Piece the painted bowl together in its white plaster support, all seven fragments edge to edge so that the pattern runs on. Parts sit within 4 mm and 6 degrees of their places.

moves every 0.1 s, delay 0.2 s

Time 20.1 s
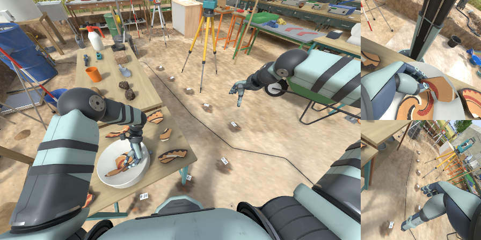C553 R566602359493599491493509599081t513490603i518589604m503590605r489590602e602537278 L436647293433546442426448543003t512468604i519453605m505452605r492464547e441554298 E494552

L499507499500498501500
L499504499
hold
hold
hold
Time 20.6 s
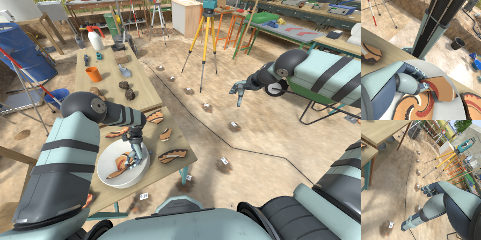C553 R566602359493599491493509599081t513490603i518589604m503590605r489590602e602537278 L436650293436544437426445537003t512468604i520453605m505453605r492464547e440557299 E494552

L500500499t502485494i499506498m499505498
L500501499t502488495i500504498m499504498
L500502497502498498500t502490497i500503499m499503499
L500502495505494495500t502492497m500502499
L499502494508492493500i499503499
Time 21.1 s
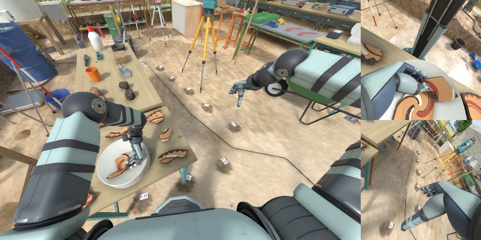C553 R566602359493599491493509599081t513490603i518589604m503590605r489590602e602537278 L437651293436544437425445537003t512468604i520452605m505452605r492464547e438557299 E494552

L499502494509491491500t501494498r500500501
L499503494509491491500i499503499r500500502
L499503494509491491500t500496499i500503499m500502499r500500501
L498503494509492491500t500499500i500501500m500501500
L498502494508494492500t500501500i500501500m500501500r500500499
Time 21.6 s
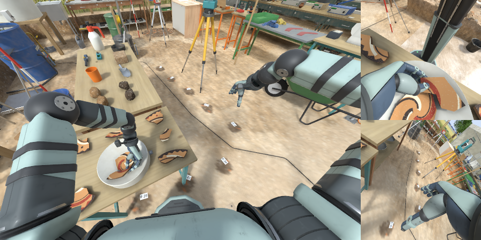C553 R566602359493599491493509599081t513490603i518589604m503590605r489590602e602537279 L438653291453561436414452517005t513468604i520450606m505451605r492464548e419554293 E494552

L499502494507496494500i499501499m500501499
L499503495505497496500t500501500i499501499m500500499r500500499
L499502496t500501500i499501499m500499499
Lt500503500i500499500m500496500
L499501497500500500500t500508500i500495499m500491499r500501502
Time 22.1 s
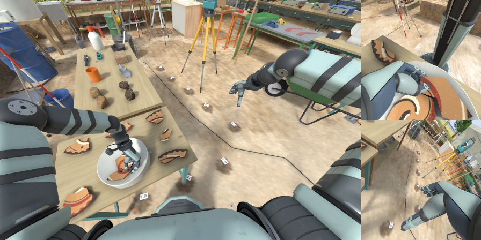C553 R566602359493599491493509599081t513490603i518589604m503590605r489590602e602537279 L438654289466574441408461504008t513470604i520447606m505450606r492464547e409553287 E494552

L499501496t500512500i500492499m500487500r500501504
L500499495t500511500i500494499m500485500r500502505
L502498494t500507500i500498500m500484502r500501505
L507494489t500501500m500484502r500500504
L512490484t500498500m501483503r500500503
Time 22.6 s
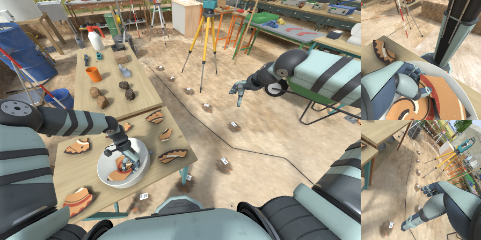C553 R566602359493599491493509599081t513490603i518589604m503590605r489590602e603537279 L438654289466574442408461503023t513481604i520441605m505448602r492466550e408552286 E494552

L513486482t500497500m501483504e496494495
L511482483m501484504r500500501
L508474487m502486503
L505467492
L502463496m501507500
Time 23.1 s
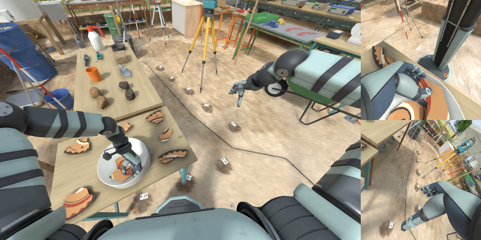C553 R566602359493599491493509599081t513490603i518589604m503590605r489590602e602537278 L442647282467574442408461503031t513480604i520441605m505432606r492466555e405546281 E494552

L500465498m500512499
L499478499m499511499
hold
L500499499
hold
